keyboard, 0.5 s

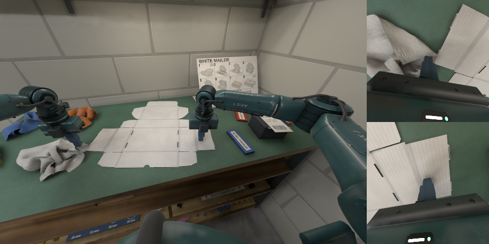R 78 391 395, 0 100 4, 100 0 1, 0. L -429 371 344, 1 100 4, 99 -1 15, 0. Base. Camera 1246, 0 61 80, 100 0 0

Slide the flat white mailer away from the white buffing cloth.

L> a7 f21
